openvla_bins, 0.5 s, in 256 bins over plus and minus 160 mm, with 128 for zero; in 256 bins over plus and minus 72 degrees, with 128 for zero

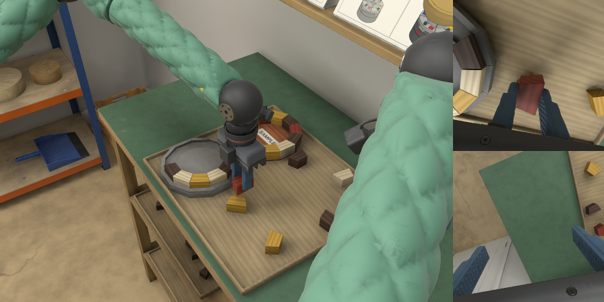R 238 73 645, 4 75 65, -42 -58 70, 110. L 34 63 1046, 4 75 66, 57 52 -63, 27. Camera 823, -4 -75 -66

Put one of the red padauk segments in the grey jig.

128 128 128 128 128 128 255 115 84 181 125 73 80 0
